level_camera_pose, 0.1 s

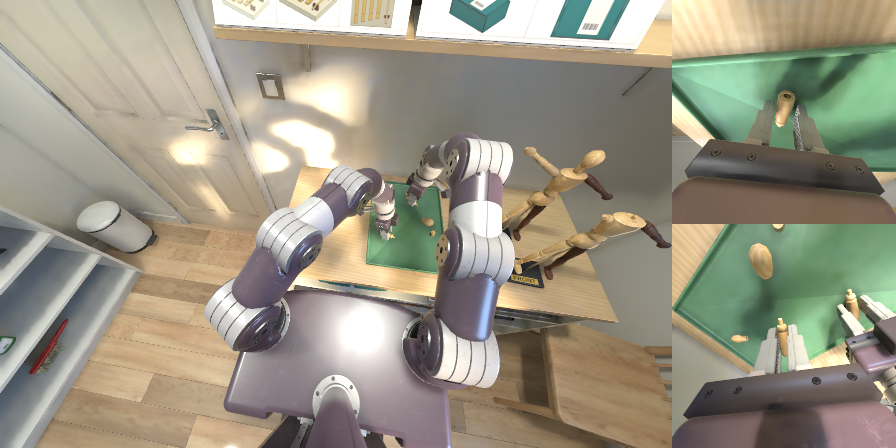R 292 687 522, -1 100 5, -62 3 -79, 15. L 200 779 431, 23 97 -10, 41 0 91, 30. Base. Camera 802, 0 86 52, 100 0 0
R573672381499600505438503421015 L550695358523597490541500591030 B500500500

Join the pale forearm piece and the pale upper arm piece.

R573672381499600505438503421000 L550695358523597490540500591030
